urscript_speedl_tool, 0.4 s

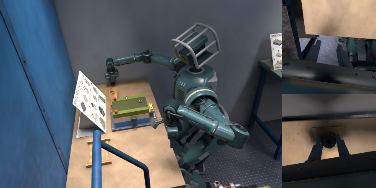R -321 996 1688, -5 99 14, 95 0 33, 35. L 84 834 814, 0 100 0, 0 0 100, 42. Base. Camera 1818, -5 55 83, 100 8 0

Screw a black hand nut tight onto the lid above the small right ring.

speedl(in_tool([0.007, 0.001, -0.060, 0.00, 0.00, -0.01]), a=5) # right
rq_move(255) # right
speedl(in_tool([0.000, 0.000, 0.000, 0.00, 0.00, 0.00]), a=5) # left
rq_move(157) # left
set_base([0.000, 0.000, 0.000])
